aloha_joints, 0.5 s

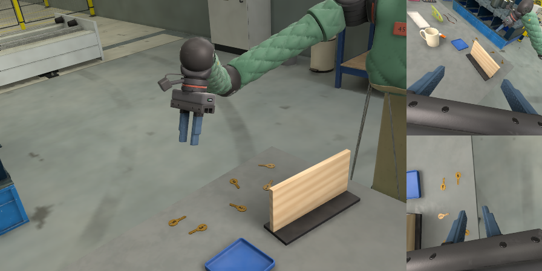R joints 58 38 -35 92 -129 100 34, 932 -337 150, 38 4 -92, -6 -100 -7, 31. L joints 48 47 -19 107 -85 75 -18, 802 278 299, 38 -79 -49, -87 -48 9, 110. Torso joints 621. Camera 1538 251 609, -66 -58 -47, -62 78 -10
[0.834, 0.828, -0.334, 1.874, -1.478, 1.303, -0.306, 1.00, 1.007, 0.665, -0.618, 1.598, -2.245, 1.743, 0.596, 0.28, 0.621]

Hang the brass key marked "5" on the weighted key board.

[0.833, 0.829, -0.332, 1.876, -1.477, 1.302, -0.305, 1.00, 1.138, 0.474, -0.728, 1.210, -2.315, 1.763, 0.635, 0.28, 0.621]
